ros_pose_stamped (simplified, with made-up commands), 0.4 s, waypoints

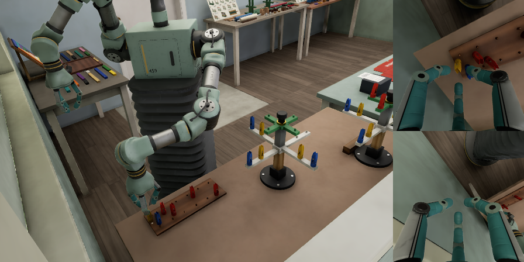R 369 -300 363, 0 0 -100, 37 93 0, 26, tips 0 -21 146, 18 10 146, -19 10 147. L 582 27 89, 0 0 -100, -77 64 0, 37, tips 0 26 146, 23 -13 147, -23 -13 146. Base. Camera 1203 400 829, -81 -21 -55, -18 98 -10
right_pose: {position: {x: 0.3694, y: -0.2999, z: 0.3633}, orientation: {x: 0.190, y: 0.982, z: 0.000, w: 0.001}}
right_gripper: {position: 0.0262}
right_thumb: {thumb_x: 0.0000, thumb_y: -0.0212, thumb_z: 0.1462}
right_index: {index_x: 0.0182, index_y: 0.0102, index_z: 0.1464}
right_middle: {middle_x: -0.0186, middle_y: 0.0101, middle_z: 0.1465}
left_pose: {position: {x: 0.5820, y: 0.0274, z: 0.0891}, orientation: {x: -0.424, y: 0.906, z: 0.000, w: 0.002}}
left_gripper: {position: 0.0366}
left_thumb: {thumb_x: 0.0000, thumb_y: 0.0263, thumb_z: 0.1462}
left_index: {index_x: 0.0226, index_y: -0.0133, index_z: 0.1468}
left_middle: {middle_x: -0.0230, middle_y: -0.0130, middle_z: 0.1463}
base: {forward: 0.0000, left: 0.0000, turn_left: 0.000}

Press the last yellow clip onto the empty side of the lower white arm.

right_pose: {position: {x: 0.3694, y: -0.2998, z: 0.3633}, orientation: {x: 0.190, y: 0.982, z: 0.000, w: 0.001}}
right_gripper: {position: 0.0258}
right_thumb: {thumb_x: 0.0000, thumb_y: -0.0213, thumb_z: 0.1462}
right_index: {index_x: 0.0182, index_y: 0.0104, index_z: 0.1464}
right_middle: {middle_x: -0.0188, middle_y: 0.0103, middle_z: 0.1467}
left_pose: {position: {x: 0.5817, y: 0.0274, z: 0.0474}, orientation: {x: -0.428, y: 0.904, z: 0.002, w: 0.001}}
left_gripper: {position: 0.0217}
left_thumb: {thumb_x: 0.0000, thumb_y: 0.0193, thumb_z: 0.1462}
left_index: {index_x: 0.0142, index_y: -0.0083, index_z: 0.1468}
left_middle: {middle_x: -0.0164, middle_y: -0.0097, middle_z: 0.1464}
